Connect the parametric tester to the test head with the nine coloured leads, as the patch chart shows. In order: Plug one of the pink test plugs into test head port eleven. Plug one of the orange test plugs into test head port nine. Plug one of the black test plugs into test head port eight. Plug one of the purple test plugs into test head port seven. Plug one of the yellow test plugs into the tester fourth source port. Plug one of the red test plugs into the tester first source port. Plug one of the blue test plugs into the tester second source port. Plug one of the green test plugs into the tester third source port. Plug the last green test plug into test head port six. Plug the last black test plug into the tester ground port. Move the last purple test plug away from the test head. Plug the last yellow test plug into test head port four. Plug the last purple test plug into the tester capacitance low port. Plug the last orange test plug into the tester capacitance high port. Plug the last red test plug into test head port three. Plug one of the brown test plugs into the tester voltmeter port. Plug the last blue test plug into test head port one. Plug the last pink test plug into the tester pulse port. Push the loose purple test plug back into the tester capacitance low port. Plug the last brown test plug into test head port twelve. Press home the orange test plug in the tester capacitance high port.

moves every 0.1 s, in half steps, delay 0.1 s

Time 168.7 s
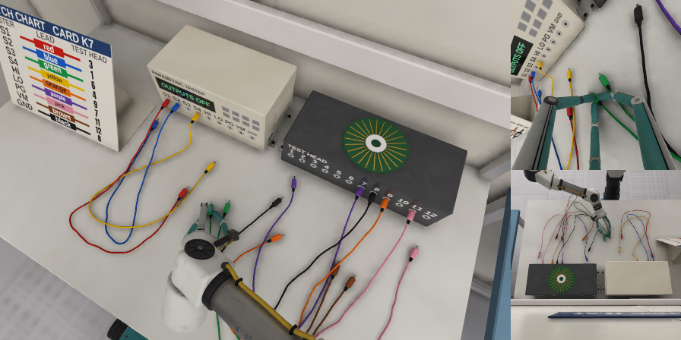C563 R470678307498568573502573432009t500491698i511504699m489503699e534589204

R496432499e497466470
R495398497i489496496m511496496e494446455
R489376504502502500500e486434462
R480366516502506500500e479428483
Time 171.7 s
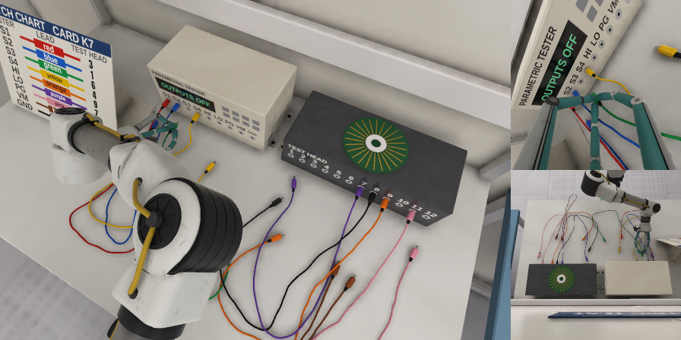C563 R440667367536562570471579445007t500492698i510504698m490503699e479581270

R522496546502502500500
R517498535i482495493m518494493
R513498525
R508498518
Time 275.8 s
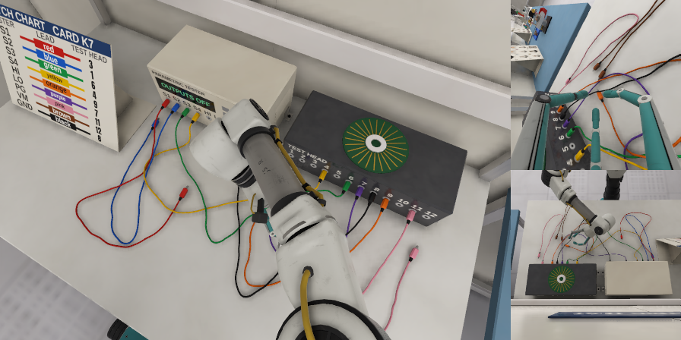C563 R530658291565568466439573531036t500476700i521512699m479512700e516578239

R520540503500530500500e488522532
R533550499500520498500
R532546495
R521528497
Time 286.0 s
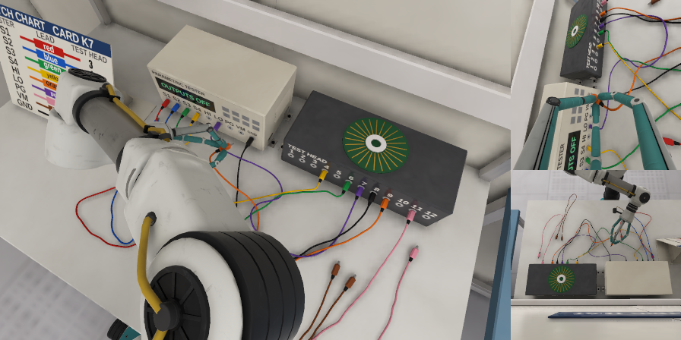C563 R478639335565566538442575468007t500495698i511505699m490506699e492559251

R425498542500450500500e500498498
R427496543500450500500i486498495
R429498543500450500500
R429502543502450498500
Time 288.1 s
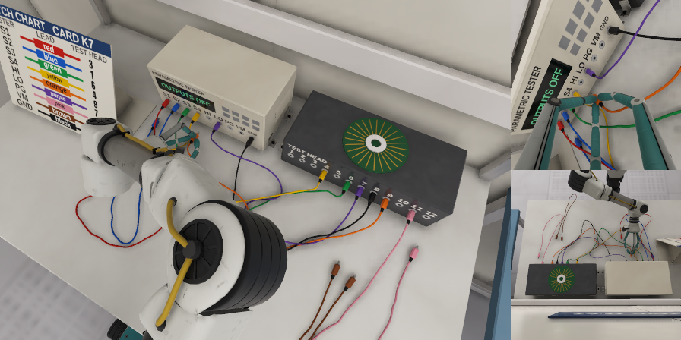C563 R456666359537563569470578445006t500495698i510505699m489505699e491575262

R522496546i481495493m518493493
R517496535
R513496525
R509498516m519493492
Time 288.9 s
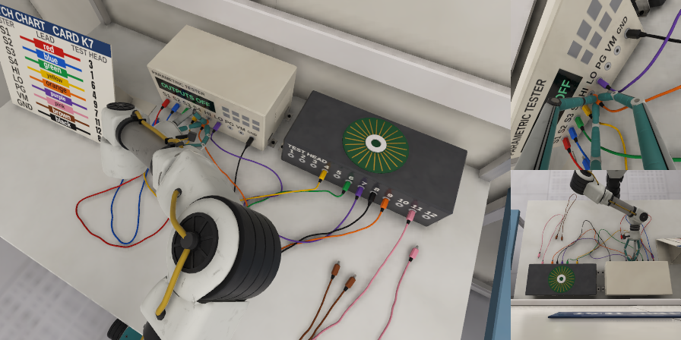C563 R462666369538560570471580447006t500496698i510506699m490506699e490578264

hold
hold
hold
R503500507t500507497i472489487m526487488
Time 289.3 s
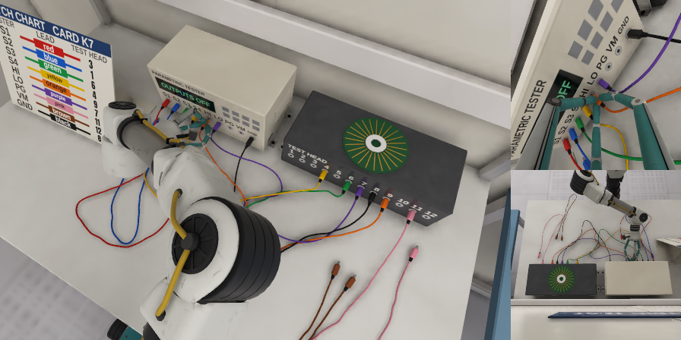C563 R463666370538560570471580447006t500497697i510507699m490507699e490579264

R505500507t500508497i471488486m527486487
R506498510m528486487
R506498512i473489487m527487488
R508498512m526488488
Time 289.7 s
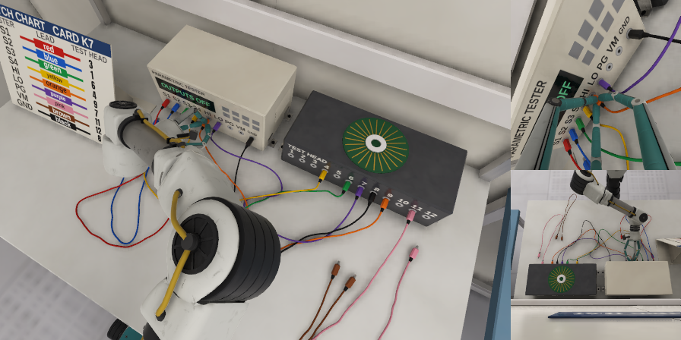C563 R463666370538560570471580447005t500498697i510507699m490507699e490579264

R509498514
R509498514i472489488
R509500514
R509500514t500511495i477484489m523484489
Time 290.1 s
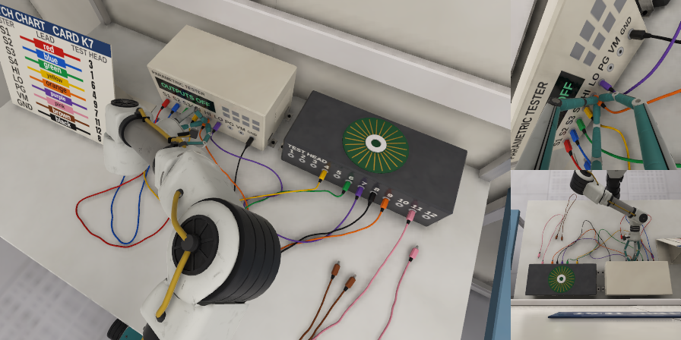C563 R463666371538561570471580447005t500499696i510508699m490508699e490579264

hold
hold
hold
Rt500504499i478493491m522492491
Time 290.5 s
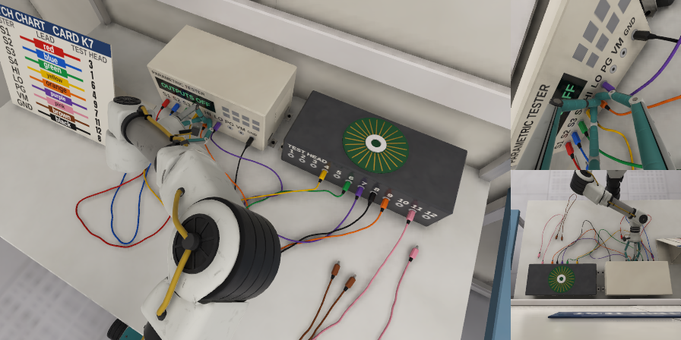C563 R464665372538560570471580447003t500505693i509499697m491500697e490579264

hold
R500504498t500502500i480494492m520494492
R496504491t500492503i491500497m510499497
R493506484t500482506i502507501m499506501
R490504481t500479506i507510502m494509502
R492502482i506510502
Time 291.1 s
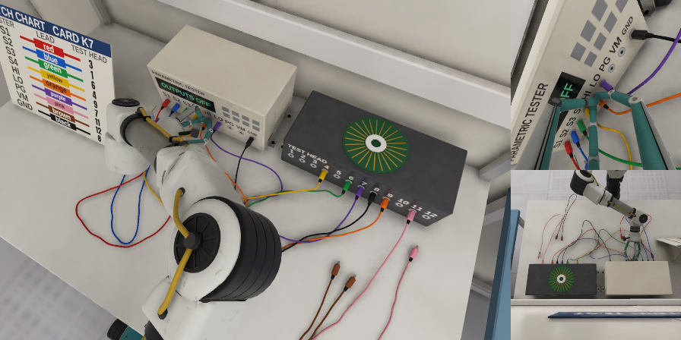C563 R463666371538560570471580447003t500497696i510500698m490500698e490579264

Ri505506501m496509502
Rt500498500m499503500
Rm500501500
Ri502502501m500499500
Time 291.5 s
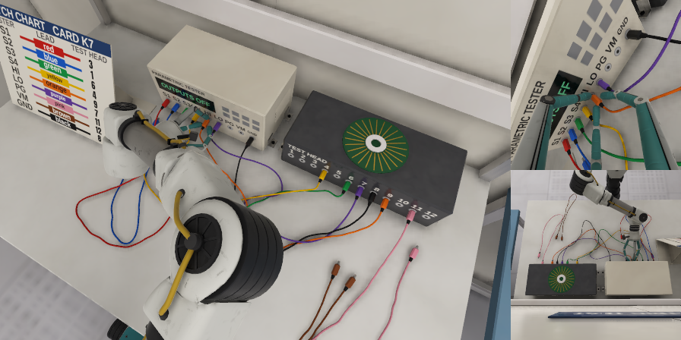C563 R463666370538560570471580447022t500483699i515508699m485510699e490579263

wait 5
Ri500502500
hold
hold
R495500497503502497500
R493502494507500495500i501501500e490498506
R492506492509500496500
R490506490509500496500i501500500
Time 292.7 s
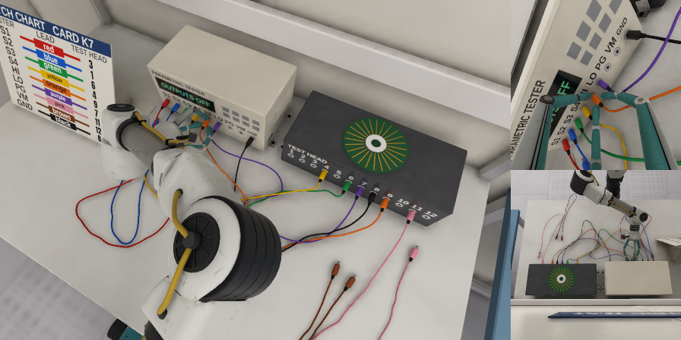C563 R463667369539559571472581448022t500483699i515510700m485509700e490579264

R490508490509500496500
R492508490510500494500
R492506492510500494500
R492504490510500494500i499499500
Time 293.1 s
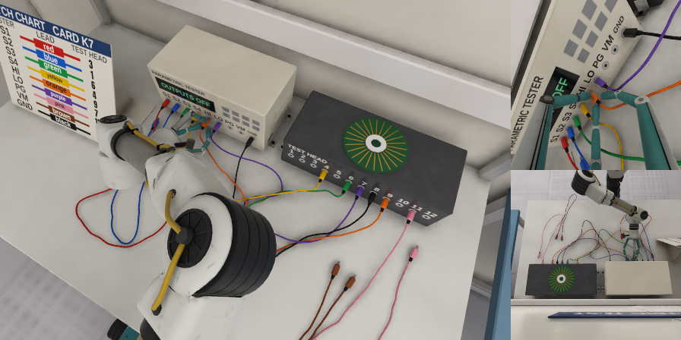C563 R462668368540554574474584453023t500483699i516509699m485509700e488579265

R493502494
Rt500502500i498498500m503499500
R497500497t500505500i496497500m505498500
R497500497i496498500m504498500
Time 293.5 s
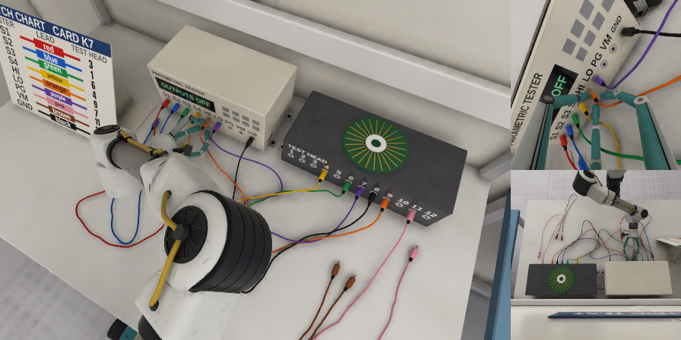C563 R461668367542550576476586456021t500483699i515508699m485508700e487580266

R497502497t500505500i496498500m504497500
R497502497t500499500i496498500m504497500
Ri496498500m504497500
Ri495497500m505497500
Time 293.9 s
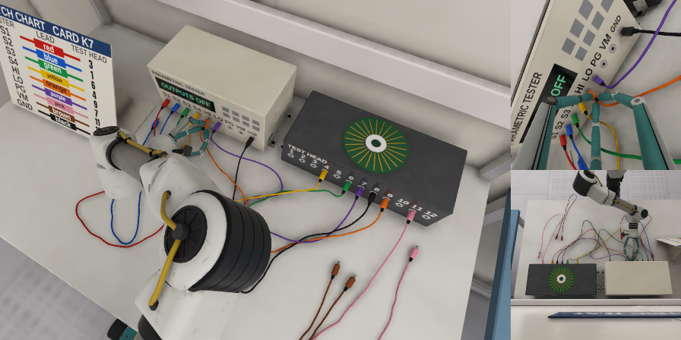C563 R461669367542550576476587456011t500487700i510506700m491505700e487580266

Ri500500499m505497500
Rt500504499i496498498m504498498
Rt500507498i492496497m506497497
Rt500505499i493497498m504498498
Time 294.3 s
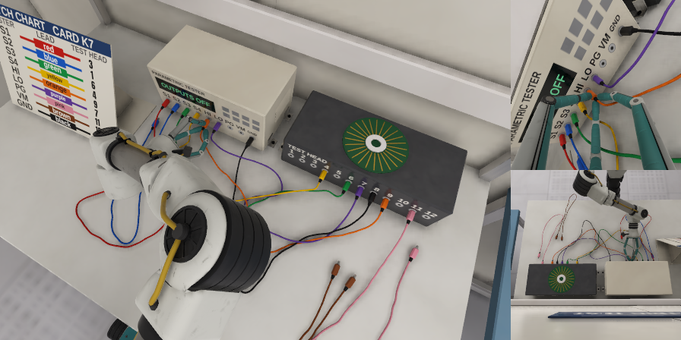C563 R461669367542550576476587456009t500485700i510505700m494503700e487580266

Rm505497498
Rt500504499
R498496500t500505498i493496497
R498490502m506497497
R496486501
R496484501
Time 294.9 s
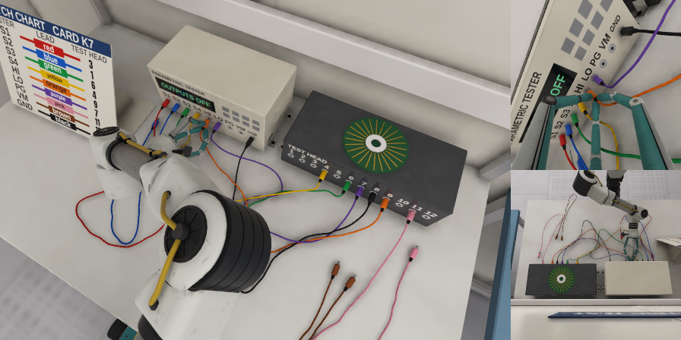C563 R461669367542550576476587456007t500487699i508504699m494504699e487580266

R497486503
R499490504
R501492506t500504499i493496498m506496498
R502494509t500505499i492495497m507495497
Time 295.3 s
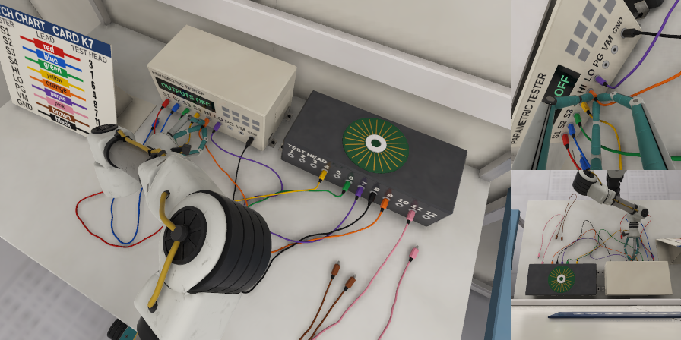C563 R461667367542550576476586456007t500488699i508505699m494504699e487579265

R504494509t500505499i491495497m508494497
Ri490494497
hold
hold
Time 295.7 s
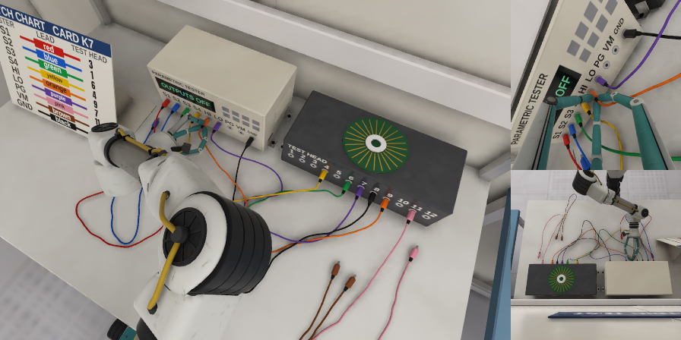C563 R461667367542551576476586456006t500489698i508506700m495506699e487579265

R504496511t500506498i488492495m511491495
Rt500507498i487491495
R505496513
R507496516
Rt500506498
hold
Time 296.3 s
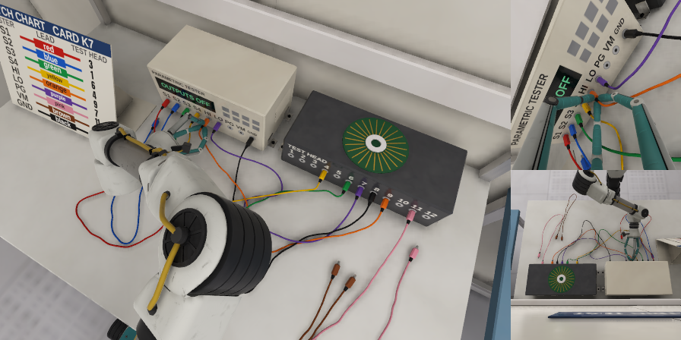C563 R461666367542551575476586455006t500491698i508507699m495506699e487579265

Rm512490495
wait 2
R507494514
R507494516
R508492518
R508492518
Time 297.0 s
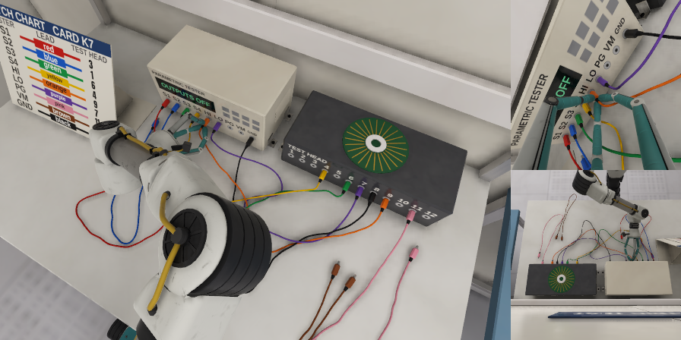C563 R461666368542551575476586455006t500491698i508508699m495507699e487579265

hold
R508494518
hold
hold
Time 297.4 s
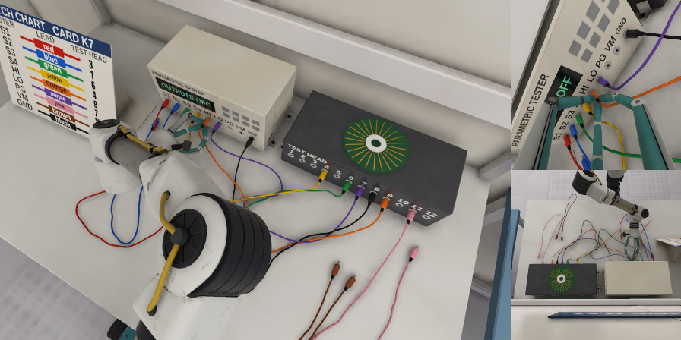C563 R461666368541551575475586455007t500492698i509509699m495508699e487579265

R510494519
R510492519
R511490517
R512490517
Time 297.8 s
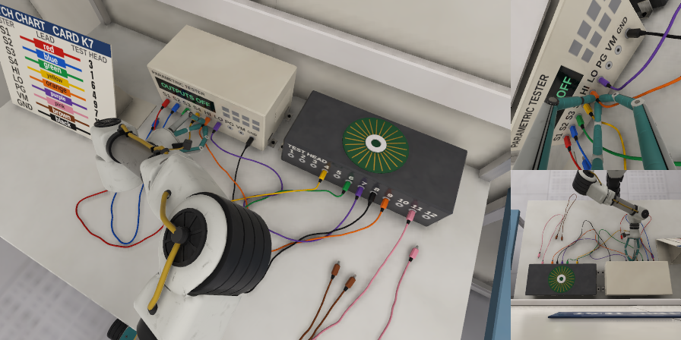C563 R461666369541551575475586455007t500493697i508509699m495508699e487579265

hold
hold
R509492514e498496502
R508494512t500499500i492490496m507490496
R504494509t500494502i500495499m498495499
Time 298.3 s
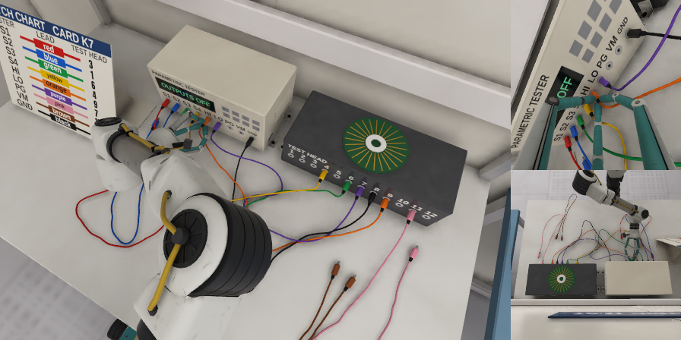C563 R461666369541552575475586455007t500494697i508510699m494509700e488579265

R503496505t500490502i506498500m492499500
R500496502i507498501m491499501
R497498497i508497501m492500500
R492496490i504498500m497501500
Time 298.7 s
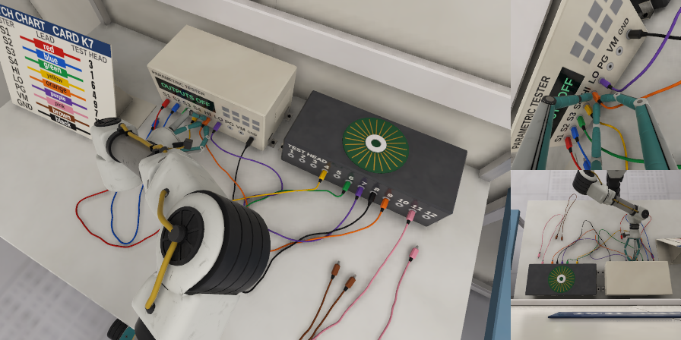C563 R462666370542550576476586456018t500485699i513510699m487508700e487579265

R487490485t500497500i503501500m498502500
R486474480t500492500i505504500m495504500
R482464471t500493500
R479456450498500500500
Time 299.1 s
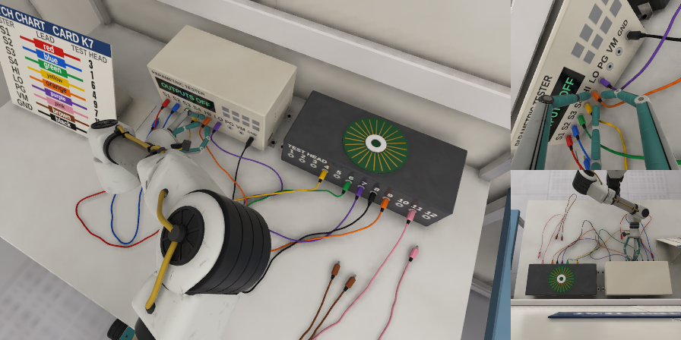C563 R461664368542550576476587456027t500480699i518509700m483510700e487578265

R478458427496500501500e513458472
R478470400493500503500e521454464
R478480380491498504500e528460459
R481490366488498506500e535464455
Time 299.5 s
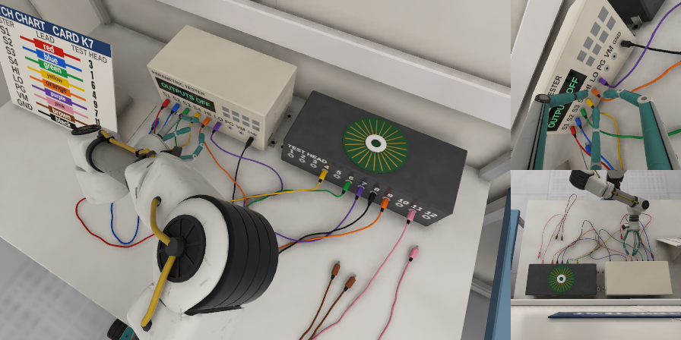C563 R458658358541551575475586455035t500476699i521512700m479512700e489571261

R483494361486498507500e535466453
R483494359486498507500e534468452
R483496359486498507500e531470454
R483496359487498505500e531474456
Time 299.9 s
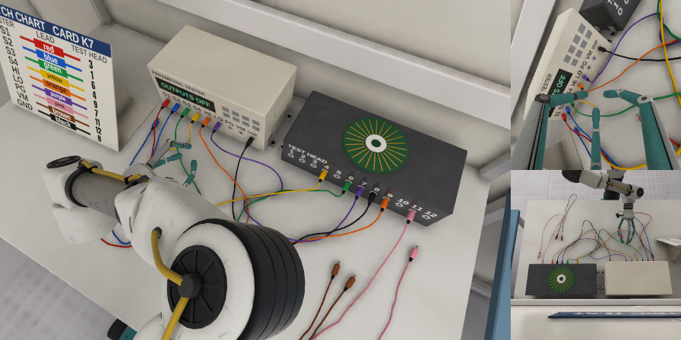C563 R455658336538558572473582449035t500476699i521512700m479512700e494565253

R484500365487498505500e525478461
R482518389487498505500e517494479
R481538422488498506500e508512502
R485550466e499524520
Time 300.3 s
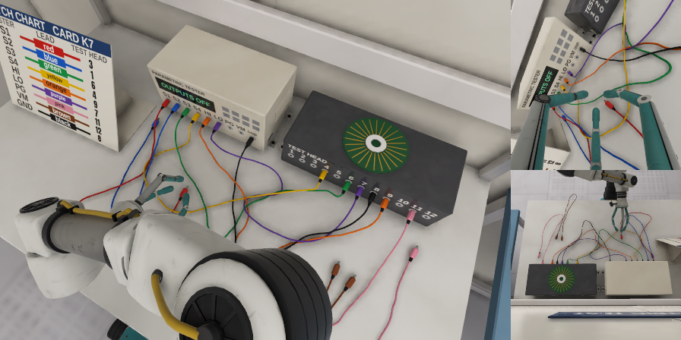C563 R452658314534564569471577443035t500476699i521512700m479512700e498561247

R490548500e496532528
R493532513
R493516511498500500500
hold
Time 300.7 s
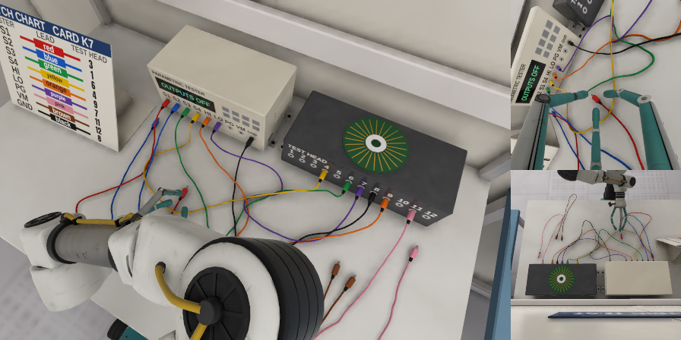C563 R450666310533566567470575440035t500476699i521512700m479512700e497565251

hold
hold
hold
R497504512500498500500t500504500i495497500m504497500
R498512526500496502500
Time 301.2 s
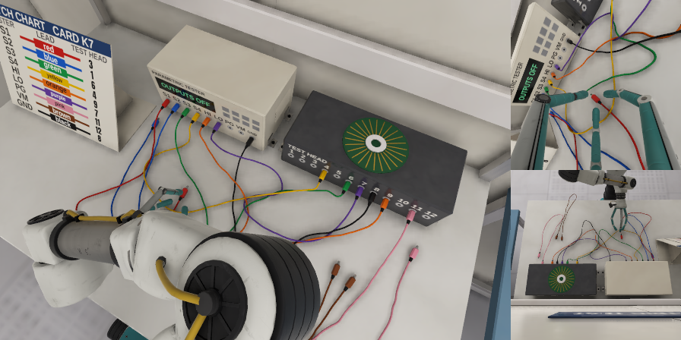C563 R450667311533567566470574440035t500476699i521512700m479512700e497566252

R497522538498494502500t500504500i496498500
R498528545498492502500t500504499i495497498m505497498
R496530534t500501500i500500499m501500500
R495530521i501500500e501522513
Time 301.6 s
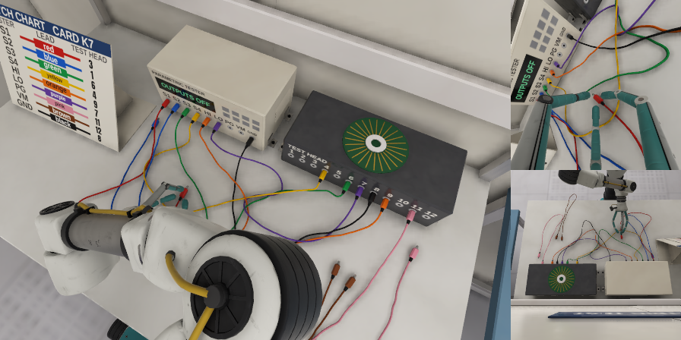C563 R450670316531568567472573438024t500481699i515509699m484509699e498568253

R496530509e499522514
R497528503500498500500e500516510
Re501514506
R498508500t500502500i498499500m502499500
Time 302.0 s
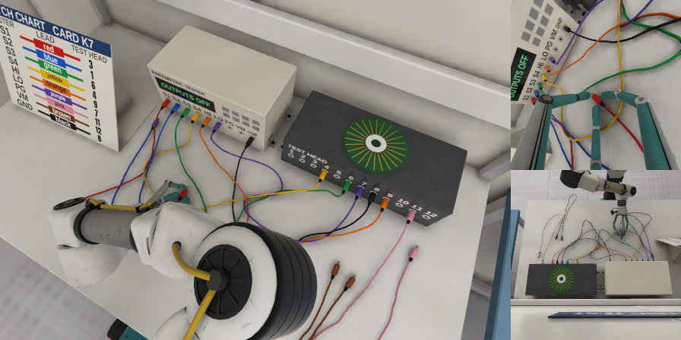C563 R450676319530568567472573438024t500481699i516509699m484509699e497572255

R496504499t500504500i496498500m504497500
R496504499t500504500
Rt500504500i496498500m504498500
R498502500t500504500i496498500m504498500
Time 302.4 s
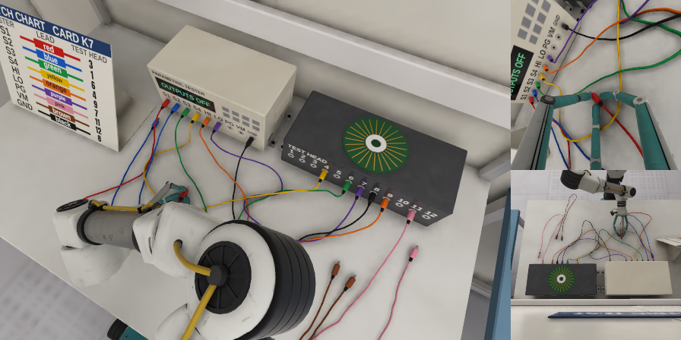C563 R450677319529568567473573438017t500485699i513507699m487507699e497573256

Rt500504500i500501500m504498500
Rt500504500m500501500
R498500500t500501500i496499499m504499499
Rt500504498i490496497m509496496
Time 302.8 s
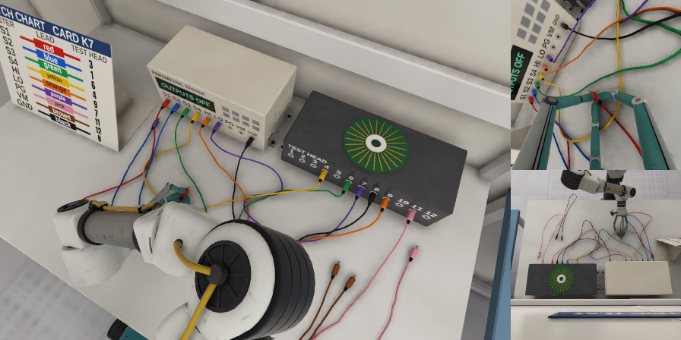C563 R450677319529568567473573438011t500490699i513505699m489505700e497573256

Rt500506497i488495496m512495495
hold
Rm511496496
Rt500504499
R496486499
R497466497
R497434497i489496496e512460466
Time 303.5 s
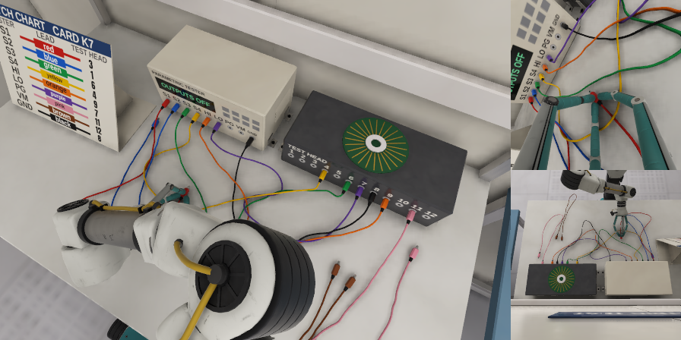C563 R450677319529568567473573437008t500492698i511504699m490504699e497573256

R497402497t500503499i488496496e512438449
R498376498m512497496e516424432
R501364496e520424421
R522370493e536438408
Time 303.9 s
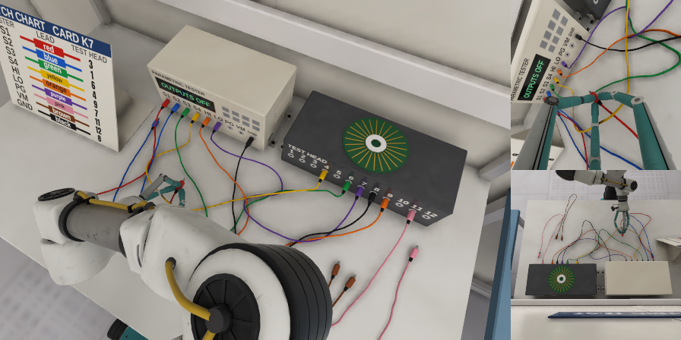C563 R450662319529568567473573438008t500492698i511504699m490504699e499564249

R554388490502500498500i488497496e557460394
R589418488504502499500e578486383
R617452484e589516379
R631478485504502499500t500502499e592532377
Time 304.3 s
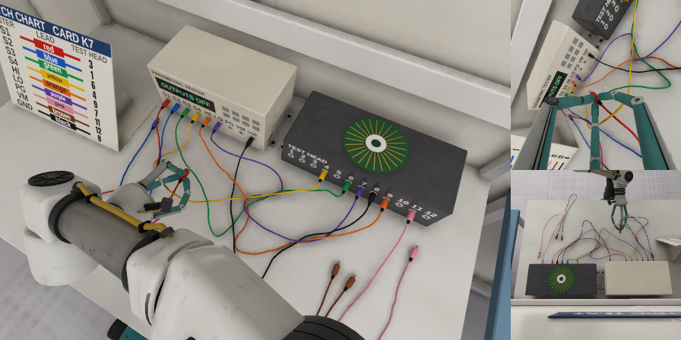C563 R459645317530567568473574439008t500492698i511505699m490504699e506556233

R637492484505502497500e587546378
R637498484505502497500i488496496e580552377
R637500484505502497500t500502500e571558377
R639500485505502497500e561562379
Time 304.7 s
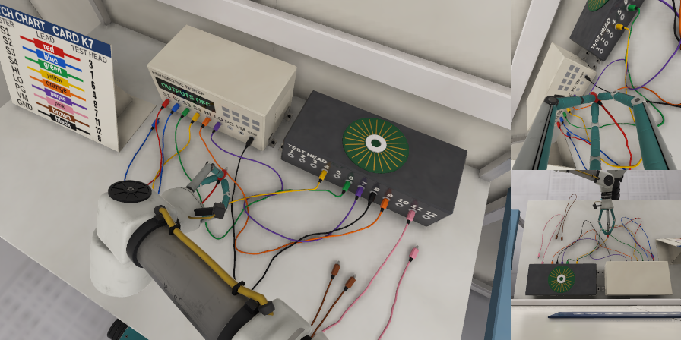C563 R482643315531565569473576441008t500492697i511505699m490504699e520562213

R639498485505502497500e553564379
R639500483505502497500m512497496e543568383
R639500485505502495500e540580388
R630518489e536590406
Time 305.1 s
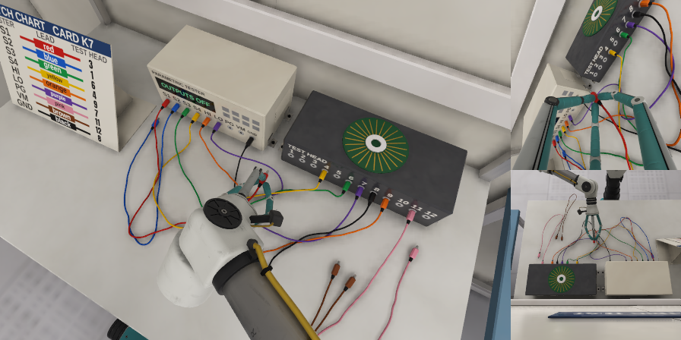C563 R505643313532563570473578443008t500492698i511505699m490504699e529571194

R614548493503502497500i487497495
R586580501
R554604508502502498500m512498496
R526606512i487497496
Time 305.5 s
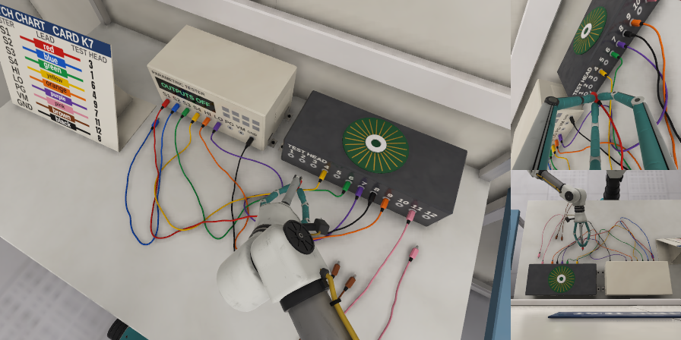C563 R523652313534562571474579444008t500492698i511505699m490504699e534584182

R508590512
R500562508e509538514
hold
R498512500
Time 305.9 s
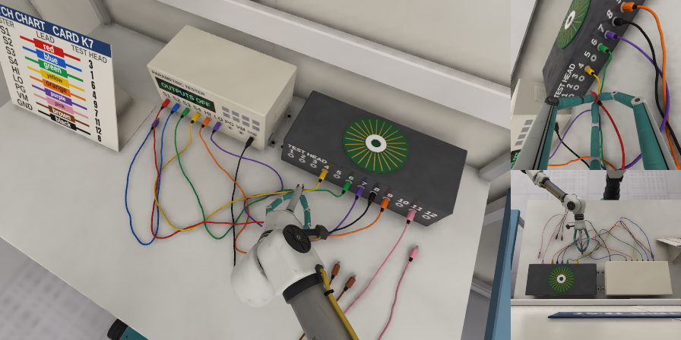C563 R526666314534561571474579445008t500492698i511505699m490504699e536591186

R498502500
hold
hold
R505496513t500503499i485495494m515497495
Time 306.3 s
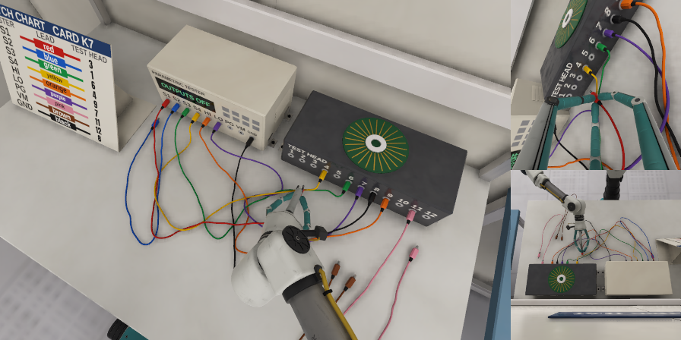C563 R526667314534561571474579445008t500492698i511505699m490504699e536593186

R514494528t500505498i482494493m518495494
R524494549498498500500
R529494560
R528494558i481494493m518495493e496490546
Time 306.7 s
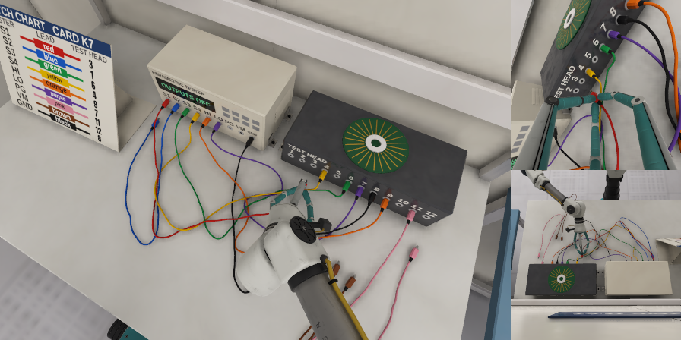C563 R528667319534562571474579444007t500493697i511505699m490504699e536592189

R524494549e495490538
R517494535
R511496525m518496493
R507500516
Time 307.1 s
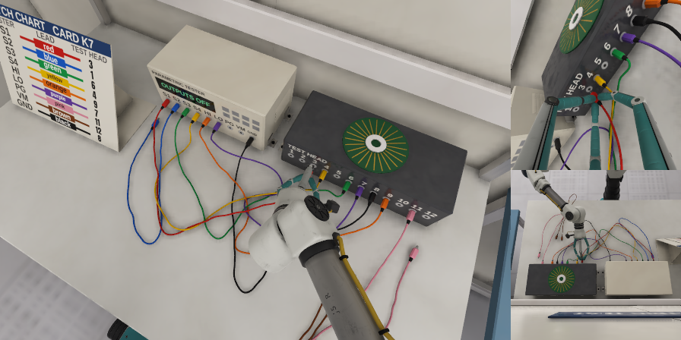C563 R533666327534562571474579444007t500493697i510505699m490504699e535590196

R505500513
R504498511
R506498512t500507497i484492494m516492493
R504498511
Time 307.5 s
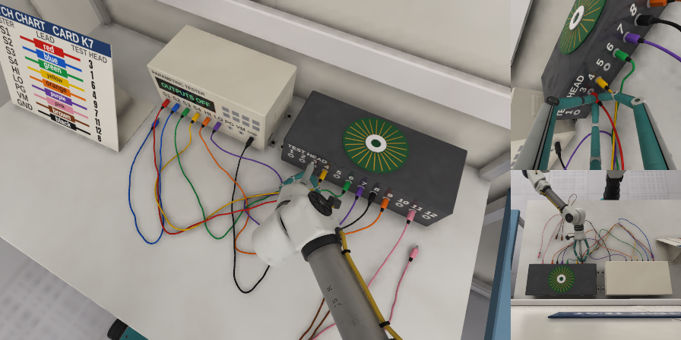C563 R534667329533562571474579444006t500494697i510505699m490505699e535590198

Rt500506498
hold
hold
Rm517493494
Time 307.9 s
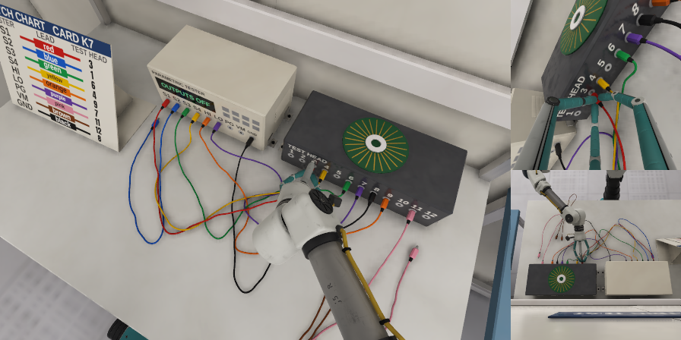C563 R534667330533562571474579444005t500496696i510506699m489504699e535590199

hold
R498498498t500503500i486492495m515494495
R493498486t500502500i487492496
R485498474502502500500t500501500i488493496m514495495
R479498464t500503499m514495495
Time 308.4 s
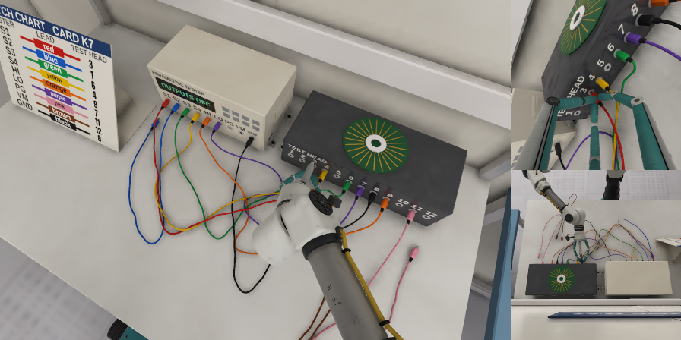C563 R534667329534562571474579444006t500495697i510504699m489502699e535590198

R476496462
R477496464e502502472
R480498471t500503499
Rm513496496
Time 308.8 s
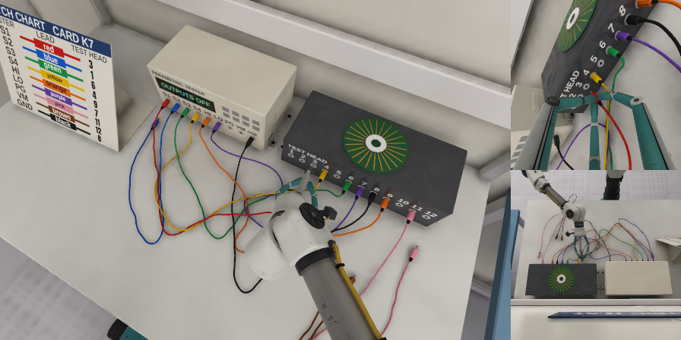C563 R531667324534561571473579445006t500495697i510504699m489502699e536592194

hold
hold
hold
hold
hold
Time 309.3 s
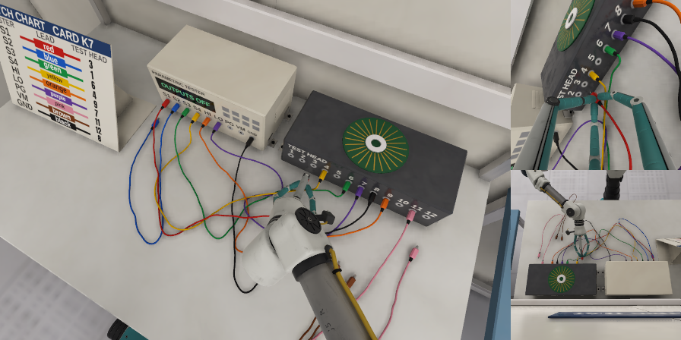C563 R530667322534561571473579445006t500494697i510504699m489502700e536591192

hold
R488496479
R477498456498498500500i488495496
R464502424498496502500
R456508408e502524418
